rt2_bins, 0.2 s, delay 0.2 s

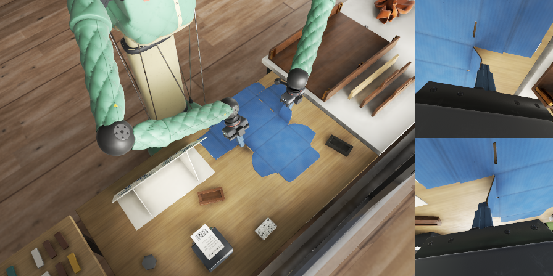R 643 30 65, 42 4 -91, -8 100 1, 0. L 621 336 63, 0 -1 -100, -8 100 -1, 0. Base. Camera 1163 -440 1333, -43 25 -87, 57 82 -5

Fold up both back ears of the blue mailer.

0 127 146 114 142 129 130 255 129 109 114 115 128 128 255 128 128 128
